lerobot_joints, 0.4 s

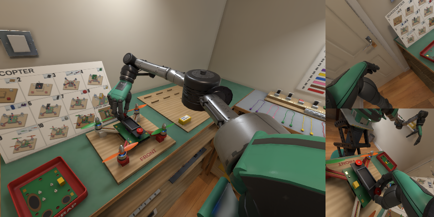R joints 103 42 -97 47 131 -101 -106, 558 -310 966, -1 1 -100, -40 92 1, 17, tips 14 31 124, 24 63 125, 6 63 125, -10 40 65, -21 39 58. L joints 52 75 -14 130 74 -94 42, 432 286 1086, 1 0 -100, -100 1 -1, 96, tips 15 12 123, 21 -106 124, 4 -106 125, -13 -107 122, -28 -104 102. Torso joints 230. Base. Head -46 26. Camera 128 -66 1303, 56 -64 -52, -71 -70 10
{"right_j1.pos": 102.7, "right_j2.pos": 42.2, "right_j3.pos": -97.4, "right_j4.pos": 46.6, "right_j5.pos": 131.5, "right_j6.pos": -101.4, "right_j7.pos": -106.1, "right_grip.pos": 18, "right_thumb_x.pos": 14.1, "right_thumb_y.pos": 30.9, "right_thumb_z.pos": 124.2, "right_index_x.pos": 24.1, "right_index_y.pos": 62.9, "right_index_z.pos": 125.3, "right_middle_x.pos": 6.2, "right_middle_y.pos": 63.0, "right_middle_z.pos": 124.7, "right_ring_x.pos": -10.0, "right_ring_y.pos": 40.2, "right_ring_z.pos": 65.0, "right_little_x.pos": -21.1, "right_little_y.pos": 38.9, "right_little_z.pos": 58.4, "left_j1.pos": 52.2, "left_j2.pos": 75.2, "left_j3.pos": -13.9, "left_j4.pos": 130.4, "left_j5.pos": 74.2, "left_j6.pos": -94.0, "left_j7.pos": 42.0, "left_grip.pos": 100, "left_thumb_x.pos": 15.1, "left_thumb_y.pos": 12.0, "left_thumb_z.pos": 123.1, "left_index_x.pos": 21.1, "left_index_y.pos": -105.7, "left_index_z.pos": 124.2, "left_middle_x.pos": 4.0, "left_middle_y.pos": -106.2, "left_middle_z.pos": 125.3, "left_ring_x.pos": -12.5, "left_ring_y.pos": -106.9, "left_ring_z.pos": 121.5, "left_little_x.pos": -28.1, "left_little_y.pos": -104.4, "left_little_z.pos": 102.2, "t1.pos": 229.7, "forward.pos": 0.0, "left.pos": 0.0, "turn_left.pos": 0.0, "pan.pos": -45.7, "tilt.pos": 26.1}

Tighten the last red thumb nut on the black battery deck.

{"right_j1.pos": 102.8, "right_j2.pos": 48.3, "right_j3.pos": -96.3, "right_j4.pos": 55.1, "right_j5.pos": 131.8, "right_j6.pos": -93.5, "right_j7.pos": -94.8, "right_grip.pos": 1, "right_thumb_x.pos": 17.5, "right_thumb_y.pos": 53.4, "right_thumb_z.pos": 116.7, "right_index_x.pos": 21.8, "right_index_y.pos": 51.9, "right_index_z.pos": 121.8, "right_middle_x.pos": 6.1, "right_middle_y.pos": 54.3, "right_middle_z.pos": 121.2, "right_ring_x.pos": -10.0, "right_ring_y.pos": 40.1, "right_ring_z.pos": 60.7, "right_little_x.pos": -20.0, "right_little_y.pos": 39.9, "right_little_z.pos": 54.1, "left_j1.pos": 52.2, "left_j2.pos": 75.3, "left_j3.pos": -13.9, "left_j4.pos": 130.5, "left_j5.pos": 74.3, "left_j6.pos": -94.0, "left_j7.pos": 42.1, "left_grip.pos": 100, "left_thumb_x.pos": 15.1, "left_thumb_y.pos": 12.0, "left_thumb_z.pos": 123.1, "left_index_x.pos": 21.1, "left_index_y.pos": -105.7, "left_index_z.pos": 124.2, "left_middle_x.pos": 4.0, "left_middle_y.pos": -106.2, "left_middle_z.pos": 125.3, "left_ring_x.pos": -12.5, "left_ring_y.pos": -106.9, "left_ring_z.pos": 121.5, "left_little_x.pos": -28.1, "left_little_y.pos": -104.4, "left_little_z.pos": 102.2, "t1.pos": 229.8, "forward.pos": -0.1, "left.pos": 0.0, "turn_left.pos": 0.0, "pan.pos": -45.6, "tilt.pos": 26.1}
